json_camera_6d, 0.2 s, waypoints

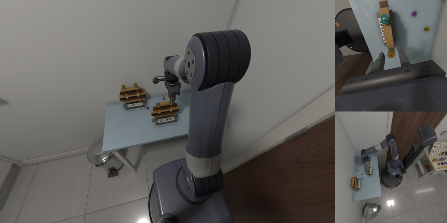R 23 -76 719, 0 61 79, -34 -75 57, 39. Base. Head -14 53. Camera 719, 0 -61 -79
{"arm": {"position": [0.023, -0.076, 0.719], "rotation": [-0.939, 0.274, -0.208, -0.344, -0.746, 0.570], "gripper": 0.039}, "base": [0.000, 0.000, 0.000], "head": [-0.249, 0.918]}

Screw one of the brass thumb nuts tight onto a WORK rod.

{"arm": {"position": [0.023, -0.076, 0.719], "rotation": [-0.673, 0.586, -0.451, -0.740, -0.536, 0.407], "gripper": 0.039}, "base": [0.000, 0.000, 0.000], "head": [-0.248, 0.918]}
